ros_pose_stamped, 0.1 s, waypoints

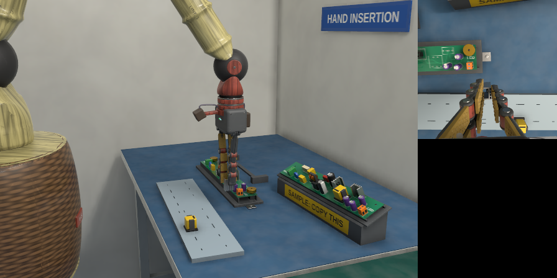R 575 46 94, -1 -1 -100, 25 -97 0, 13. Base. Camera 450 -993 466, 7 97 -25, 100 -7 -2
pose: {position: {x: 0.5748, y: 0.0464, z: 0.0941}, orientation: {x: 0.992, y: 0.124, z: -0.005, w: 0.002}}
gripper: {position: 0.0134}
base: {forward: 0.0000, left: 0.0000, turn_left: 0.000}

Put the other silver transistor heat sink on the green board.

pose: {position: {x: 0.5968, y: 0.0923, z: 0.1032}, orientation: {x: 0.862, y: 0.506, z: -0.005, w: -0.003}}
gripper: {position: 0.0075}
base: {forward: -0.0002, left: 0.0004, turn_left: 0.001}
